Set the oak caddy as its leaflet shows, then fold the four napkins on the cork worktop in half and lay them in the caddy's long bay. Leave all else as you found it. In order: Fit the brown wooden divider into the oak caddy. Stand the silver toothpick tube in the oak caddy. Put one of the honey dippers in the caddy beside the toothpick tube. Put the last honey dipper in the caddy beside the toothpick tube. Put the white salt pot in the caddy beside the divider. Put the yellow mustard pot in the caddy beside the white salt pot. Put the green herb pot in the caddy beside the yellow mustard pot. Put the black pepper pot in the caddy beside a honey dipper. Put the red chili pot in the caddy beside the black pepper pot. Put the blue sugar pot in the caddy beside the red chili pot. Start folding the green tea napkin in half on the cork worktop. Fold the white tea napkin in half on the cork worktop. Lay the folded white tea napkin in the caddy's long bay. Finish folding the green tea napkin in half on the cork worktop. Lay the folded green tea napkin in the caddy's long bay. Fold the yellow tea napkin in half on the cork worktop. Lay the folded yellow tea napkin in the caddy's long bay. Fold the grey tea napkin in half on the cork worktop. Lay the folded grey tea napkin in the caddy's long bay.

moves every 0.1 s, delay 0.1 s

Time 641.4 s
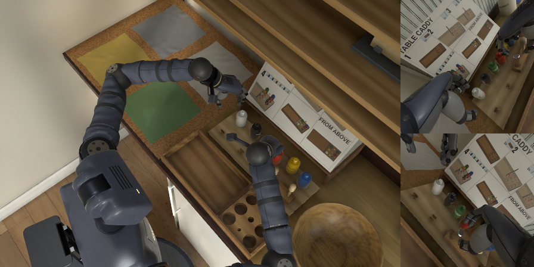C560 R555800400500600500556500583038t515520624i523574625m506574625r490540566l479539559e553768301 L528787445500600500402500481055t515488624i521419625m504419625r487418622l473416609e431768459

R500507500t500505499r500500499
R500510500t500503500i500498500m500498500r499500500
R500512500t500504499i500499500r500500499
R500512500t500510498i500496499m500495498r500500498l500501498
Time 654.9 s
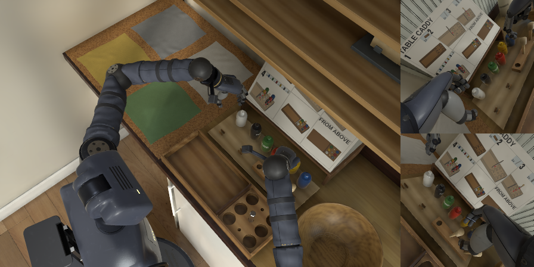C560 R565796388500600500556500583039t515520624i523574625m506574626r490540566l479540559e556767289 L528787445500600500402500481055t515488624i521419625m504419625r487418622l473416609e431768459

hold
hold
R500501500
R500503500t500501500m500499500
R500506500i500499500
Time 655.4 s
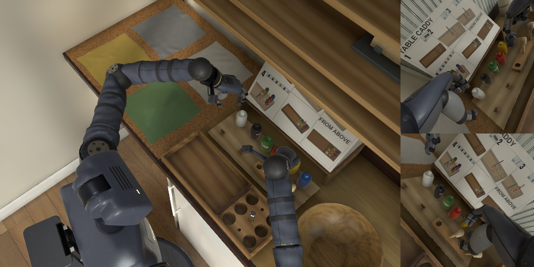C560 R565796388500600500556500583039t515520624i523574625m506574626r490540566l479540559e556767289 L528787445500600500402500481055t515488624i521419625m504419625r487418622l473416609e431768459

R500509500i501500500
R500511500t501505499i500497499m500497499r500500499
R500512500t500502500i500497500m500498500r500499500
R501511499t501505499m500497499r500500499
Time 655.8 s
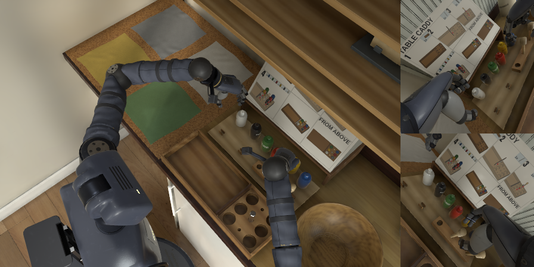C560 R565800388500600500556500583034t515523624i524572625m506572625r490540566l479540559e556770288 L528787445500600500402500481055t515488624i521419625m504419625r487418622l473416609e431768459

R500510499t500500501m500499500r500500501
R500507500t500502500m500498500r500501500
R500505500t500506499i500497499m500496499r500500498l500500498
Rt500499500i500499500m500501500r500500501l500499500
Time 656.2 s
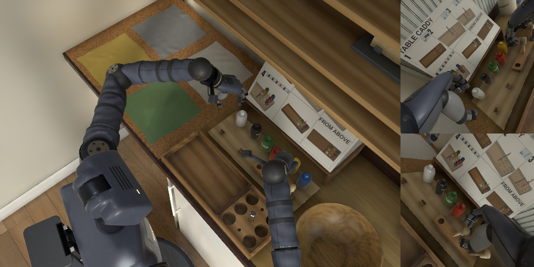C560 R565804388500600500556500583030t515525624i524571625m506569625r490540566l479540559e556772288 L528787445500600500402500481055t515488624i521419625m504419625r487418622l473416609e431768459

Rr500500501
hold
hold
Rt500504500i500496500m500497500
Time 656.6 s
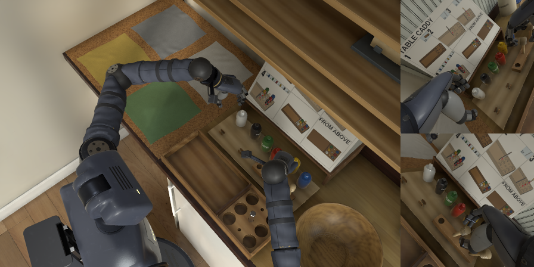C560 R565805388500600500556500583031t515524624i524570625m506571625r490540566l478539559e556772288 L528787445500600500402500481055t515488624i521419625m504419625r487418622l473416609e431768459

Ri500495500m500496500
Rt500504500i500495500m500496500
Rt500504500i500495500m500496500
Ri500495500m500496500
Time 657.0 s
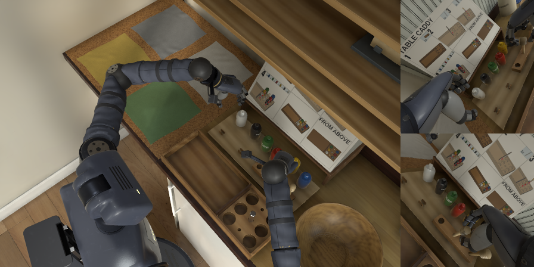C560 R565805388500600500556500583021t515529624i524564625m506566625r490540566l478539559e556772288 L528787445500600500402500481055t515488624i521419625m504419625r487418622l473416609e431768459

Rt500504500i500495500m500496500
Rt500503500i500495500m500496500
Rt500504500i500495500m500496500
Rt499500500i500498500m500501500
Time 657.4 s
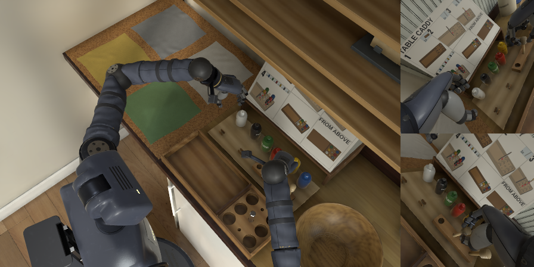C560 R565805388500600500556500583014t515531625i524559626m506562625r490540566l478539559e556772288 L528787445500600500402500481055t515488624i521419625m504419625r487418622l473416609e431768459

Rt500507498i499497499m500498499r500500499
Rt501514496i499495498m500495498r500500497l501501498
Rt502518494i498493497m499492497l501501497
Rt502516495i498492497r500500497
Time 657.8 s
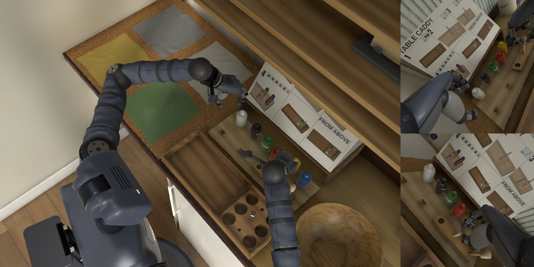C560 R565805388500600500556500583012t515533624i524558626m506562625r490540564l479539558e556772288 L528787445500600500402500481055t515488624i521419625m504419625r487418622l473416609e431768459

Rt502516495i498491497m500491497r500500497l501500498
Rm500491496r500500497l501500498
Rr500500497l500500498
Rr500500497l500500498
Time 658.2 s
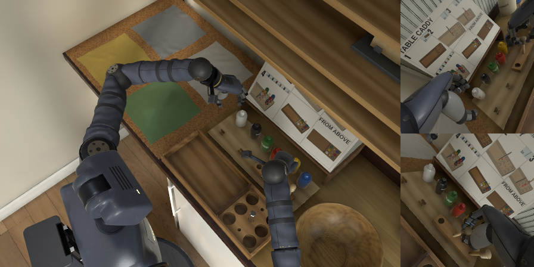C560 R565805388500600500556500583011t515534624i524557625m506562625r490540561l479539555e556772288 L528787445500600500402500481055t515488624i521419625m504419625r487418622l473416609e431768459

hold
R500498500r500501497l500501498
R500497500
R500494500
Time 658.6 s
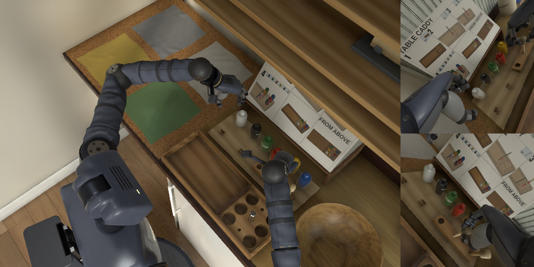C560 R565804388500600500556500583011t515534624i524557625m506561625r490541557l479540552e556771288 L528787445500600500402500481055t515488624i521419625m504419625r487418622l473416609e431768459

R500492500r499501499l500501499
R500490500
R499489500
R499487499r500501499l500501499
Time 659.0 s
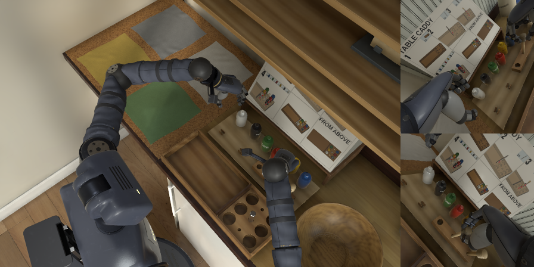C560 R565800388500600500556500583011t515534624i524557625m506561625r490542557l478541552e556769289 L528787445500600500402500481055t515488624i521419625m504419625r487418622l473416609e431768459

R499485497
R498484494
R496484490
R493487484
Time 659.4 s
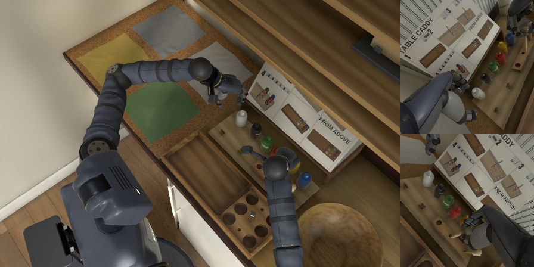C560 R565794386500600500556500583011t515534624i524557625m506561625r490542556l478542551e556767288 L528787445500600500402500481055t515488624i521419625m504419625r487418622l473416609e431768459

R491491478
R489495473e501504478
R488498469e500505475
R488500468
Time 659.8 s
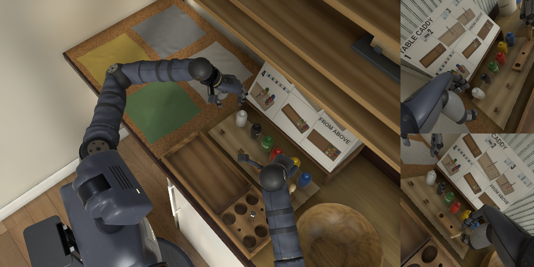C560 R560791375500600500556500583011t515534624i524557625m506561625r490542556l478542551e557767277 L528786445500600500402500481055t515488624i521419625m504419625r487418622l473416609e431767459

R488501469
R489502472
R490503477
R493507484
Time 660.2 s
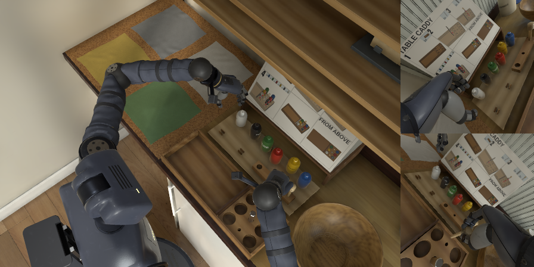C560 R556791364500600501556499583011t515534624i524557625m506561625r490542556l478542551e557767268 L528787445500600500402500481055t515488624i521419625m504419625r487418622l473416609e431767459

R496510490
R499511495
R499510499
R500508500
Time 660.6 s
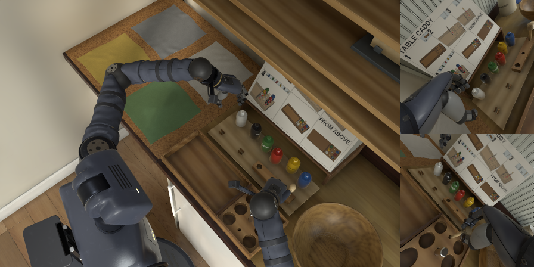C560 R554796360500600500556500583011t515534624i524557625m506561625r490542556l478542551e556770263 L528787445500600500402500481055t515488624i521419625m504419625r487418622l473416609e431767459

R500505500
hold
R500501500
hold
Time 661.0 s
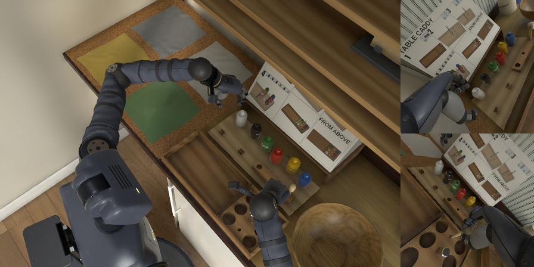C560 R554798360500600500556500583011t515534624i524557625m506561625r490542556l478542551e556770262 L528787445500600500402500481055t515488624i521419625m504419625r487418622l473416609e431767459

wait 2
R500500500
R500501500
R500502500
R500502500
R500502500
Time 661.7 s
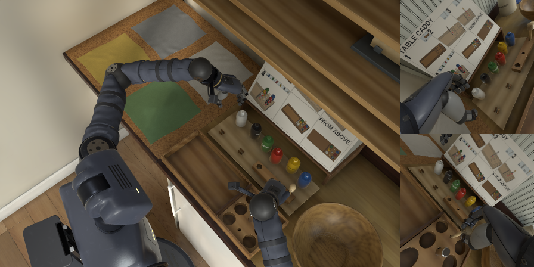C560 R554798360500600500556500583011t515534624i524557625m506561625r490542556l478542551e556771262 L528787445500600500402500481055t515488624i521419625m504419625r487418622l473416609e431767459

R500503500
R500503500
R500502500
R500502500
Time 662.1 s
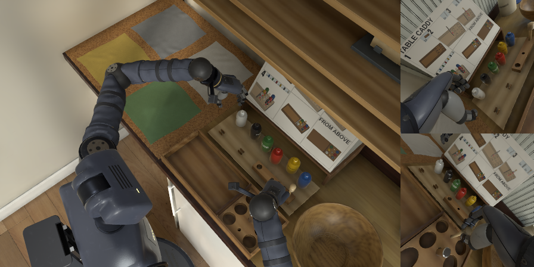C560 R554799360500600500556500583011t515534624i524557625m506561625r490542556l478542551e555771262 L528787445500600500402500481055t515488624i521419625m504419625r487418622l473416609e431767459

hold
R500501500
hold
hold
hold
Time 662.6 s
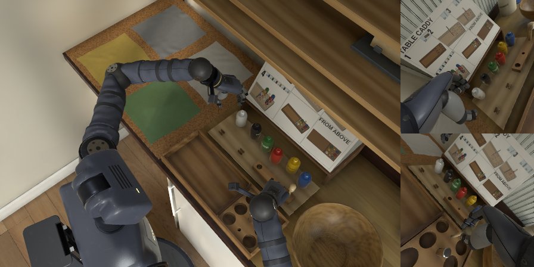C560 R554800360500600500556500583011t515534624i524557625m506561625r490542556l478542551e555772262 L528787445500600500402500481055t515488624i521419625m504419625r487418622l473416609e431767459

R500501500
R500502500
R500503500
R500505500
R500506499
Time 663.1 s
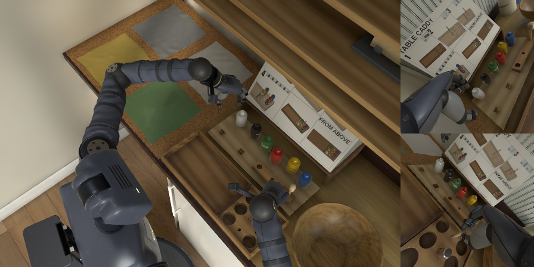C560 R554801360500600500556500583011t515534624i524557625m506561625r490542556l478542551e555772262 L528787445500600500402500481055t515488624i521419625m504419625r487418622l473416609e431767459

R500507499
R500506500
R499505500
R499504500
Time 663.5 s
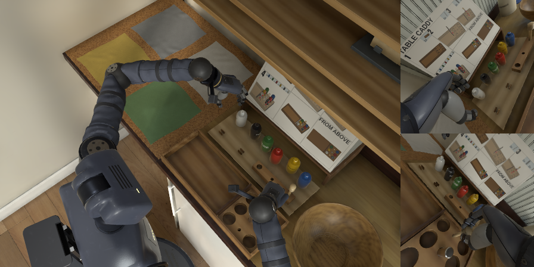C560 R554804360500600500556500583011t515534624i524557625m506561625r490542556l478542551e555774262 L528787445500600500402500481055t515488624i521419625m504419625r487418622l473416609e431767459

R500503500
hold
hold
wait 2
Rt500512496i499494498m500494498
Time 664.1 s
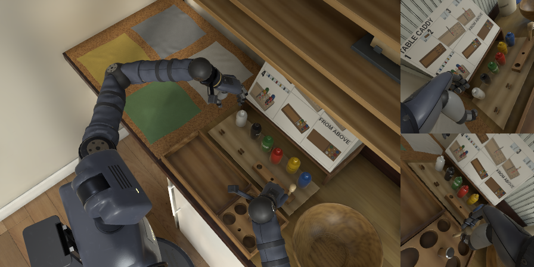C560 R554804360500600500556500583011t515534624i524557625m506561625r490542556l478542551e555774262 L528787445500600500402500481055t515488624i521419625m504419625r487418622l473416609e431767459

R500501500t500504499i500498499m500498499
Rt500499500i500501500m500501500
Rt500498500i500502500m500502500
Rt500497500i499503500m500503500
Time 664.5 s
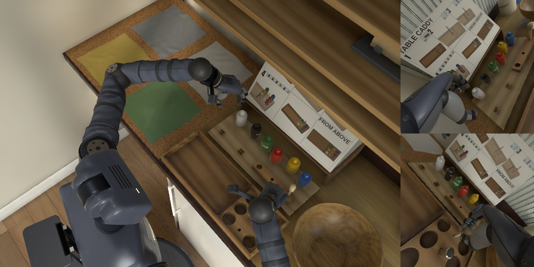C560 R554804360500600500556500583014t515531624i524558625m506563625r490542556l478542551e555774262 L528787445500600500402500481055t515488624i521419625m504419625r487418622l473416609e431767459

hold
Ri500502500
Ri500504500m500499500r500498503l500500502
Rt500496500i500507500m500502500r500498506l501498505
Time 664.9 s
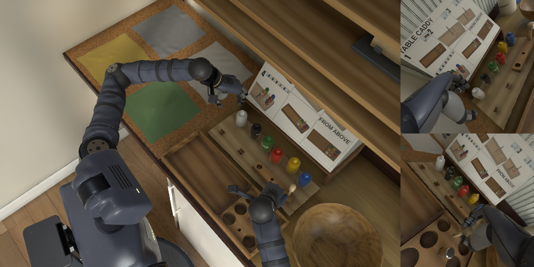C560 R554805360500600500556500583018t515530624i523561625m506565625r490542556l478542551e555774262 L528787445500600500402500481055t515488624i521419625m504419625r487418622l473416609e431767459

Rt500495500i500508500m501504500r500499505l501497505
R500499500t500495500r500500503l501498505
Rr500500502l500500503
Rt500498500i500502500m500502500r500500502l500500502
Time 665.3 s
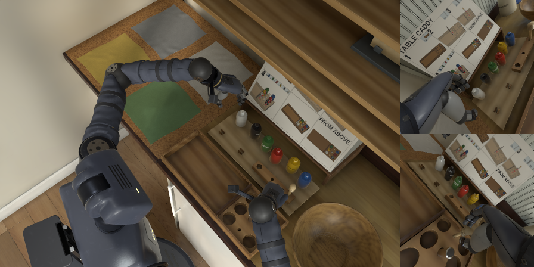C560 R554804360500600500556500583029t515525624i523569625m507569625r490541562l479540557e555774262 L528787445500600500402500481055t515488624i521419625m504419625r487418622l473416609e431767459

Rr500500502l500500502
Rr500500502
R500497499r500500502
R500494499t501498500i500501500m500502500r500500502
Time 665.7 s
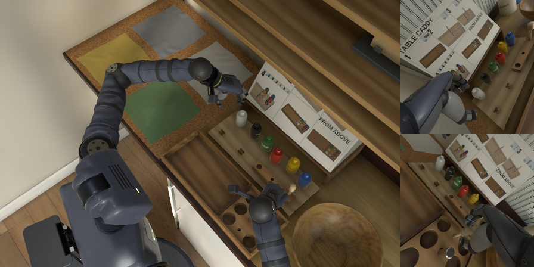C560 R554804360500600500556500583032t514524624i523570625m506570625r490541565l478540559e555774262 L528787445500600500402500481055t515488624i521419625m504419625r487418622l473416609e431767459

R500489500
R500485500t500497500i500502500m500502500
R500482500
R500482500i500502500m500501500
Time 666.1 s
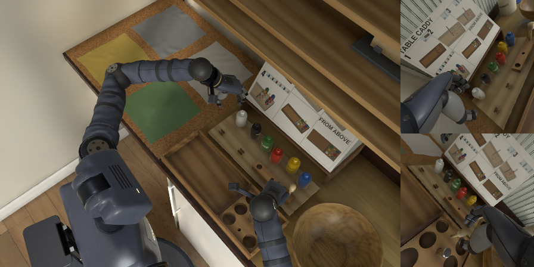C560 R554798360500600500556500583036t515521624i523572625m506572625r490541566l478540559e556771262 L528787445500600500402500481055t515488624i521419625m504419625r487418622l473416609e431767459

R499486500
R500491500
R500496500
hold
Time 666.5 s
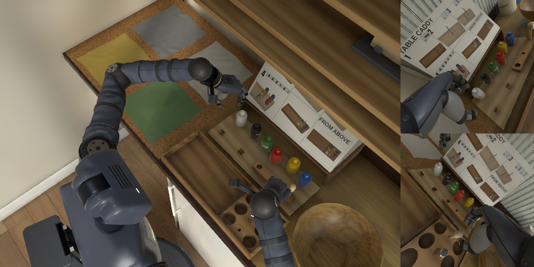C560 R554794360500600500556500583038t515520624i524573625m506573625r490541566l478540559e556768263 L528787445500600500402500481055t515488624i521419625m504419625r487418622l473416609e431767459

hold
R503500502
R508499504m500501500
R515499508
R522498511t500499500
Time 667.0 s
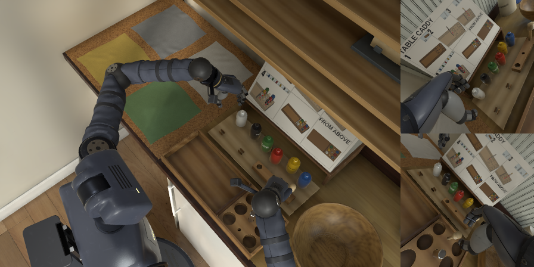C560 R557794361500600500556500583038t515520624i524573625m506573625r490541566l478540559e556768265 L528787445500600500402500481055t515488624i521419625m504419625r487418622l473416609e431767459

R527499514
R530499515
R529501515
R527503514
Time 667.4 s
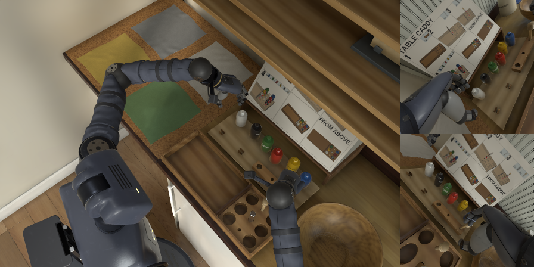C560 R567793367500600500556500583039t515520624i524573625m506574625r490541566l478540559e557768269 L528787445500600500402500481055t515488624i521419625m504419625r487418622l473416609e431767459

R522505511
R516506508
R511505505
R506503503
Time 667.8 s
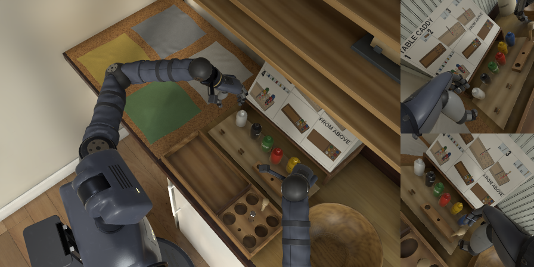C560 R577795372500600500556500583039t515520624i524573625m506574625r490541566l478540559e557768274 L528787445500600500402500481055t515488624i521419625m504419625r487418622l473416609e431767459

R502501501
hold
R500500500
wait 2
R500502500
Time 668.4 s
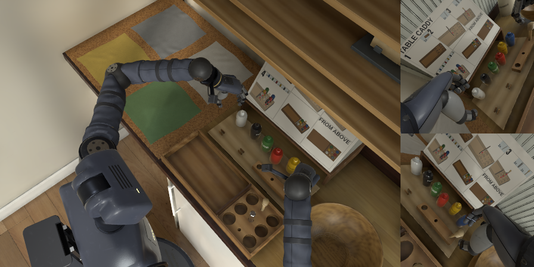C560 R578796373500600500556500583039t515520624i524573625m506574625r490541566l478540559e557768275 L528787445500600500402500481055t515488624i521419625m504419625r487418622l473416609e431767459

R500503500t500501500
R500506500t501505500i500498500m500498500r500500499
R500509499t500502500r500499500
R500511499t500505500i500497500m500498500
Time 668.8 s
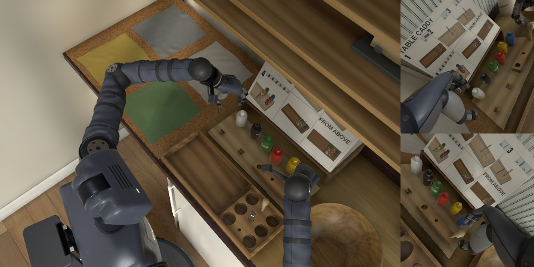C560 R578799373500600500556500583035t515523624i523572625m506572625r490540565l478540559e557770274 L528787445500600500402500481055t515488624i521419625m504419625r487418622l473416609e431767459

R500512500t499500500m500498500r500500501
R500511500t500504500i500498500r500501500
R500510500t500499500i500499500
R500507500
